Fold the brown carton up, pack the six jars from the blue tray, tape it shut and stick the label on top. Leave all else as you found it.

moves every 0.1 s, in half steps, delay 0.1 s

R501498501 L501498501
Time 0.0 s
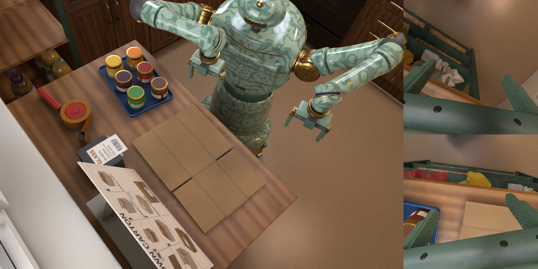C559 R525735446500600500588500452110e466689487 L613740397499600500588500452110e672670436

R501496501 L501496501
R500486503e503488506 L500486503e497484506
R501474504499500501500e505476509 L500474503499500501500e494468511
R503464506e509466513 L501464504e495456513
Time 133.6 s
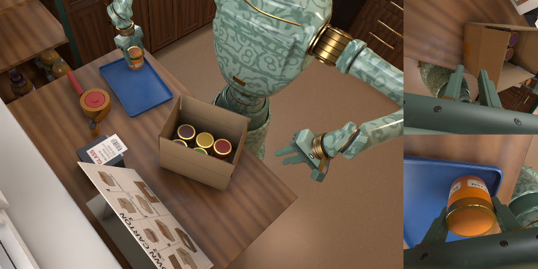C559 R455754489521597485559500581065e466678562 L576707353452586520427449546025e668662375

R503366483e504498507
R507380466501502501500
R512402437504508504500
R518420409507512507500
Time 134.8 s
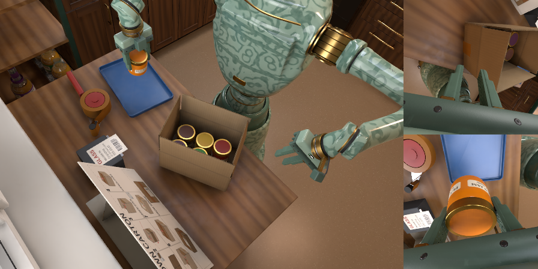C559 R467704434506600494575499566065e447656512 L576707353453586520427449546025e667662375

R528472369499516501500
R530476368496516501500
R534480369496516501500
R539482375497516503500
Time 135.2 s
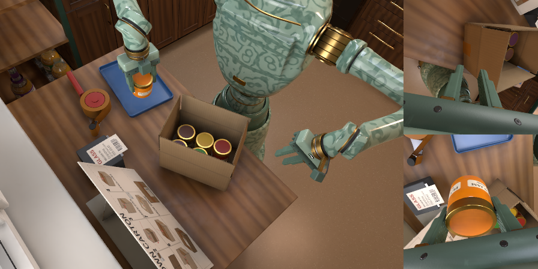C559 R475699403505600494583499555065e456649477 L576707353453586520427449546025e668662375

R560484394496514501500
R583488413494510500500
R605494434493508498500
R621498447493508498500e563486441
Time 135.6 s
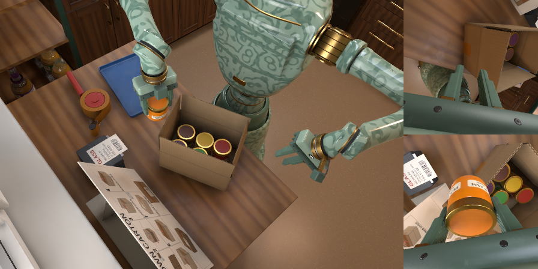C559 R489697385505600492587500549065e467647462 L576707353453586520427449546025e668662375

R627498452493508498500e568486444
R629496453494506497500e574490447
R630498455494506497500e581494449
R623506459493506498500e584500449
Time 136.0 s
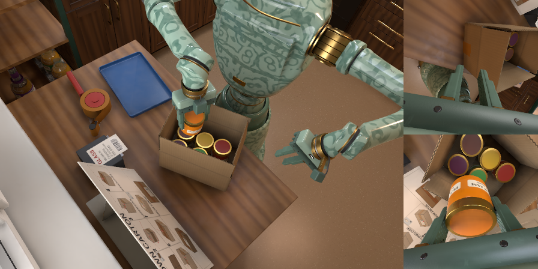C559 R520698374506599488590500543065e486645446 L576707353453586520427449546025e668662375

R593536468492506497500e553518463
R559570478490504495500e518536478 Le501496501
R527606485487500495500e491558484
R513626488487498495500e485566487
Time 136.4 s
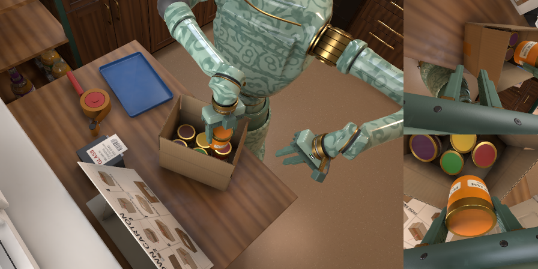C559 R535712368508598482591500541065e493652440 L576707353452586520427449546025e668662375

R510632485489500494500
R512630486492500497500
R504628493
R499620499
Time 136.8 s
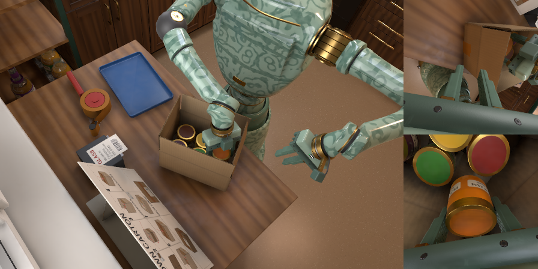C559 R538736365510597477591500541065e493665438 L576707353452586520427449546025e668662375

R491598503
R496556501
R496524504
hold
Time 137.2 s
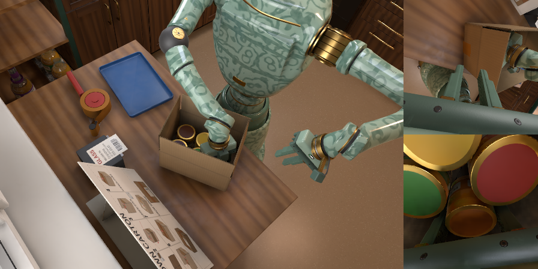C559 R537753365510597476591500540065e495678437 L576707353452586520427449546025e668662375

R497502503
hold
hold
hold
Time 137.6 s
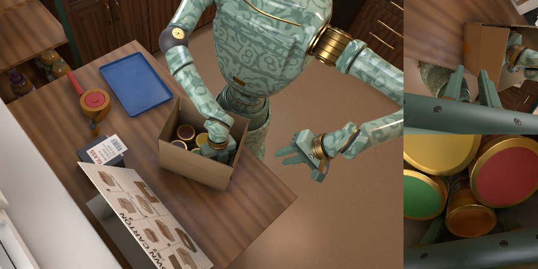C559 R537753365511597476591500540065e495678437 L576707353452586520427449546025e668662375

hold
R500496500500500500500
hold
hold
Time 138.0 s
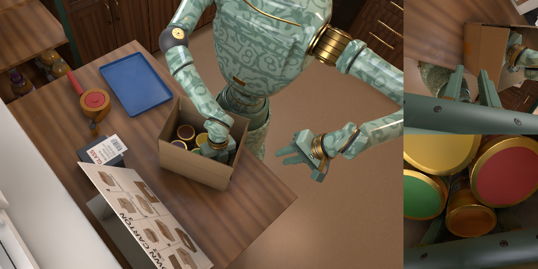C559 R537753365511597477591499540065e495678437 L576707353452586520427449546025e668662375

hold
R499500501500500500510
hold
hold
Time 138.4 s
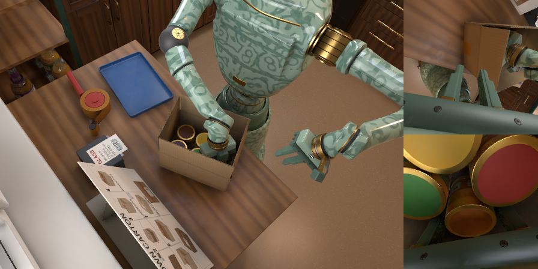C559 R537753365511597477591499540075e495678437 L576707353452586520427449546025e668662375

hold
R501496501
R499460501
R499410501
R499380501
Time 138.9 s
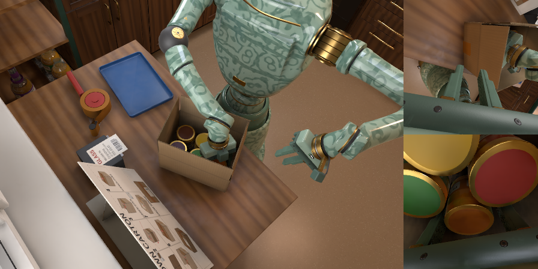C559 R537750365511597477591499540075e494676437 L576707353452586520427449546025e668662375

R499374501
R499376501e497426511
R494378503501498501460e502426511
R487396509503488503460
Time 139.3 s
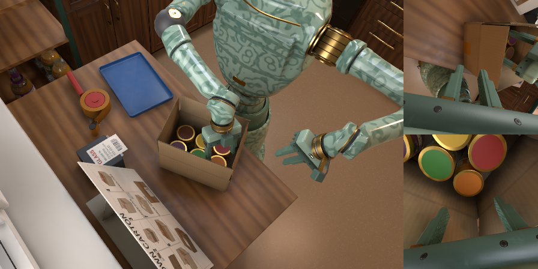C559 R537725365511597476591500541075e492661439 L576707353452586520428449546025e668662375

R474418519504472504460
R455448528505452509465
R441472536509436513500
R434488543511426514500
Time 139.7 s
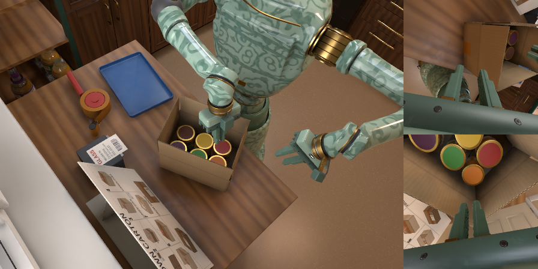C559 R530707370511598481578503563000e486654443 L576707353452586520428449546025e668662375

R429494544511422514500
R428498546509422516500
R426498544511422517500 L499500501499500499475
R429500542512422516500 L483510514493496484500
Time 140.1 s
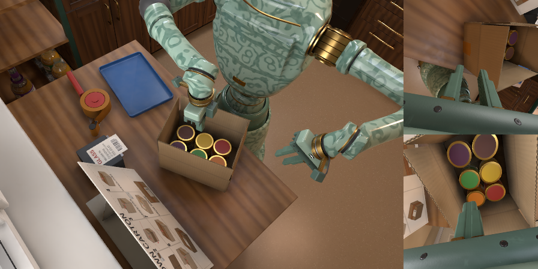C559 R515705379507599492532505595000e478657448 L576707353452586520427449546025e667662375

R432504539511424514500 L461522528490488466500
R434508535507422510500 L445528538487484454500
R438510531504422504500 L442530538486484453500
R445512524501422501500 L447532537486484453500
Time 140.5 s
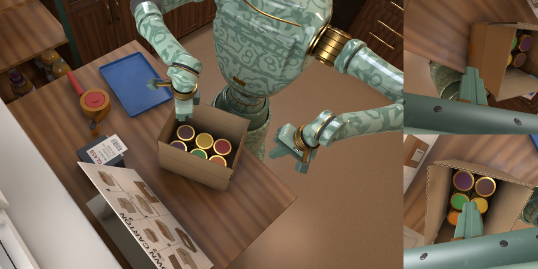C559 R501706386500600500475501597000e470662453 L568711359474596510414473543000e649650367

R451514521501422501500 L452534534486484456500e359440481
R453516523501422501500 L460546527491488470500
R454516521501424499500 L467558520
R461524517501428499500 L483546511
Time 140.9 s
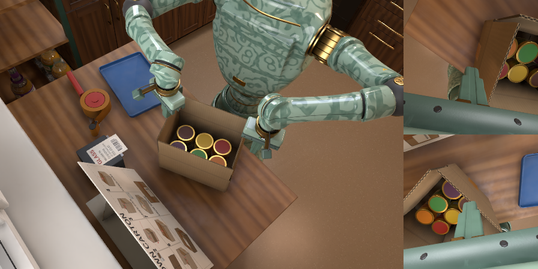C559 R490710391500600500427500568000e465670458 L558720365500600500406500535000e626644364

R470534512501436501500 L494518503
R490556507501458501500
R507574499500484500500 L500498503
R531558490495498489500 L481500509504500510500
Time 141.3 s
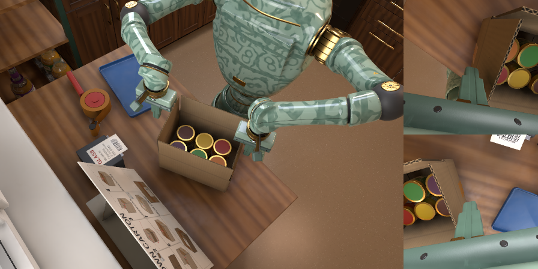C559 R485719392500600500406500535000e464682460 L556725365500600500406500535000e625645363

R549524482491500476500 L457500516509500524500
R556512481486500464500 L447506520514500539500
R554518482482500454500 L450514520517500547500
R549532485480500450500 L454524518518500552500
